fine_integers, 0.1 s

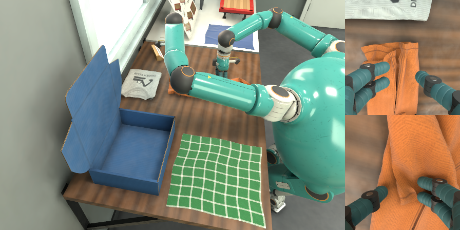R 448 95 30, -1 0 -100, -85 53 0, 40, tips 0 -29 146, 12 28 147, -12 28 147. L 588 266 128, 12 -14 -98, 62 -76 18, 34, tips 0 26 146, 12 -25 147, -12 -25 147. Base. Camera -168 923 825, 53 -45 -72, -64 -77 1
44751,9510,2981,15183,-27406,1,3954,0,-2864,14576,1151,2816,14709,-1152,2785,14697,58757,26639,12797,28006,9939,962,3420,0,2617,14564,1152,-2518,14660,-1151,-2509,14655,0,0,0

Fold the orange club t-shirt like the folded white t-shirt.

44778,9494,2678,15185,-27419,10,3929,0,-2851,14574,1152,2769,14704,-1152,2741,14692,58749,26635,12796,28006,9938,960,3457,0,2652,14561,1151,-2526,14655,-1152,-2517,14649,6,10,-1
